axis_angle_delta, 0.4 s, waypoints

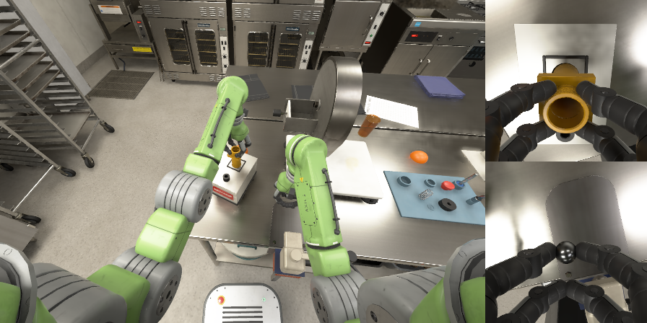R 401 -154 168, 0 0 -100, -34 -94 0, 13, tips 18 -14 146, 18 15 146, -18 5 146, -18 -6 146. L 589 21 210, 1 -1 -100, -49 -87 1, 15, tips 19 15 146, 18 -16 146, -18 -15 146, -18 15 146. Base. Head 0 53. Camera 108 -2 773, 60 0 -80, -1 -100 0

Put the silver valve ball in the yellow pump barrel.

right position: 0.0 0.0 0.0; rotation: 0.03 -0.40 -0.92 0.7; gripper: 0.0; thumb: 0.0 1.1 -0.5; index: 0.0 -1.8 -0.8; middle: 0.0 -1.5 -0.7; ring: 0.0 1.5 -0.7
left position: 0.0 0.1 -3.7; rotation: 0.26 0.93 0.26 0.1; gripper: 0.1; thumb: 0.0 -1.0 -0.4; index: 0.1 1.5 -0.6; middle: 0.1 1.4 -0.6; ring: 0.1 -1.5 -0.7
base: 0.0 0.1 0.0
